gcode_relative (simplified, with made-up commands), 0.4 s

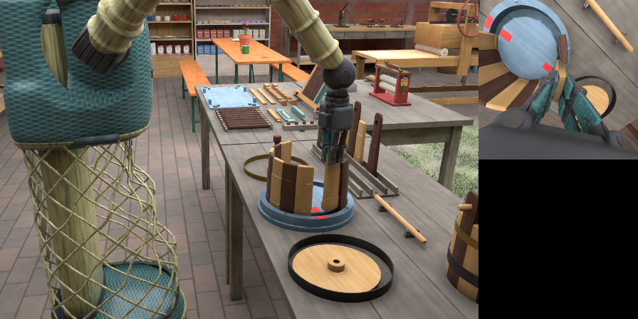R 720 -462 218, 0 0 -100, 45 -89 0, 13. Base. Camera 329 -1619 666, 10 93 -36, 99 -11 1

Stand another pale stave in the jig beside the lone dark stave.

G91 G1 X2.4 Y1.4 Z-1.7 A0.0 B0.0 C0.0 S0.0
